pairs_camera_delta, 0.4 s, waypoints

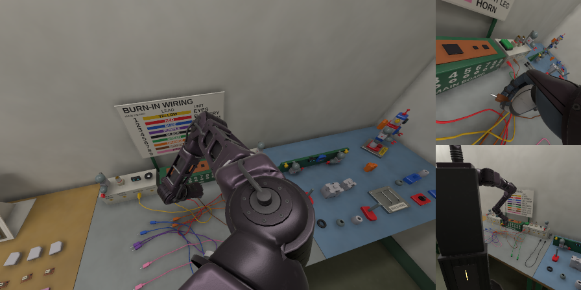R -106 223 733, -6 63 78, 82 -41 40, 6, tips 12 29 104, 20 47 106, 5 48 105, -8 36 47, -18 35 43. Base. Head -60 46. Camera 794, 0 -69 -72

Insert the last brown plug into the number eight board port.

position x=+25 y=+1 z=+0 rotation rx=-4.9 ry=+2.7 rz=+9.7 grip=-6 thumb thumb_x=+2 thumb_y=+14 thumb_z=-4 index index_x=-2 index_y=-8 index_z=-3 middle middle_x=+0 middle_y=-6 middle_z=-3 ring ring_x=+0 ring_y=+0 ring_z=+0 little little_x=+1 little_y=-1 little_z=+1 | base forward=+0 left=+0 turn_left=+0.0 | head pan=+0.1 tilt=+0.0
